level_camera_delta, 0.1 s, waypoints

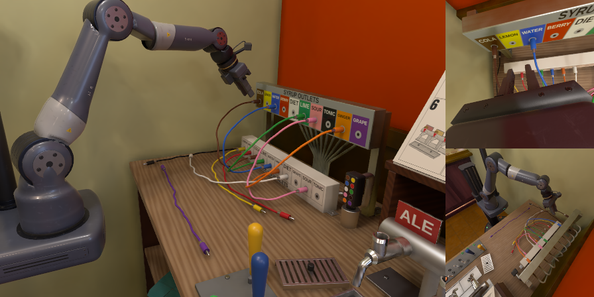R 89 174 1128, 53 78 33, 53 0 -85, 25. Base. Camera 1335, 0 32 95, 100 0 0

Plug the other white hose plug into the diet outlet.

R437503511500478501500 B500500500
